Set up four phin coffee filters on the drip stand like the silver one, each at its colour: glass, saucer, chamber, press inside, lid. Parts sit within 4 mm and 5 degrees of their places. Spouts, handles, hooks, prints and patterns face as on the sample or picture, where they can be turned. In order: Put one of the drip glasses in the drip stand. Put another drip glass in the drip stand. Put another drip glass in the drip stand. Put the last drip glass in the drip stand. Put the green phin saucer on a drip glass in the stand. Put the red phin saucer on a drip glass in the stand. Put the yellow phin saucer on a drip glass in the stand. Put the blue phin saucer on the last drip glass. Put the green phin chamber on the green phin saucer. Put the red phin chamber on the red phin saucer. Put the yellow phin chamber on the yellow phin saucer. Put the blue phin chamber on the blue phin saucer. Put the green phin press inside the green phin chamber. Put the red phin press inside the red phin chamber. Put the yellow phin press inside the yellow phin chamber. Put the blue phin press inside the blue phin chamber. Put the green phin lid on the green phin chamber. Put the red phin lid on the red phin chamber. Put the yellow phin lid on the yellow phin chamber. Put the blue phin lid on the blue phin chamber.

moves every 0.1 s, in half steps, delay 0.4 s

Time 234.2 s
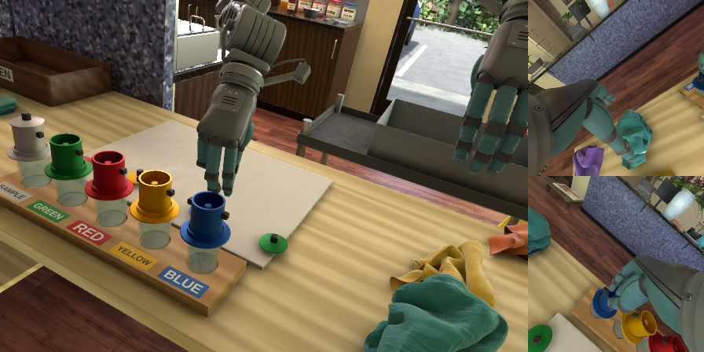C529 R505573374500600497472498404012t515534624i524560625m506561626r490541563e498526490 L571535351500600500544500590096t515512623i521394624m504394625r487393622e670488400

R545580527
R527578518e523510505
R513568508502500499500e516504497
R503546503e511502494
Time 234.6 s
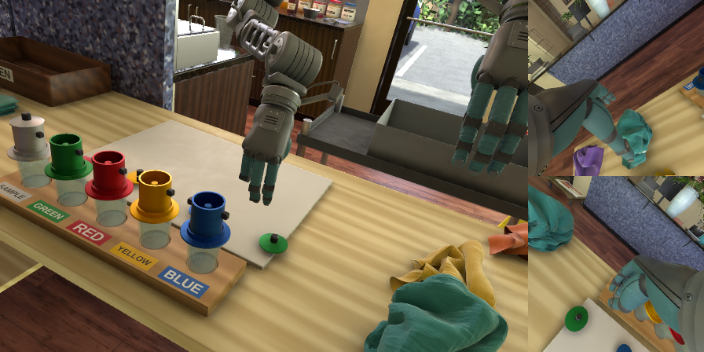C529 R520585384500600499470499405012t515534624i524560625m506561626r490540566e504533497 L571535351500600500544500590096t515512623i521394624m504394625r487393622e670488400

R502522499
R500508500
hold
hold
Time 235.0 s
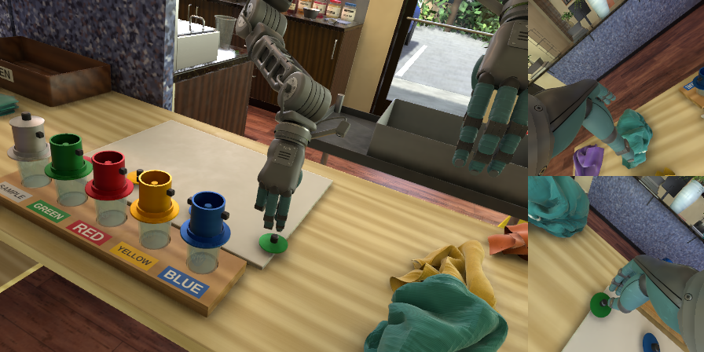C529 R525601388500600500470500405012t515534624i524560625m506561626r490540566e509534497 L571535351500600500544500590096t515512623i521394624m504394625r487393622e670488400

hold
hold
R501504504t500493500i500506500m500506499
R504510505
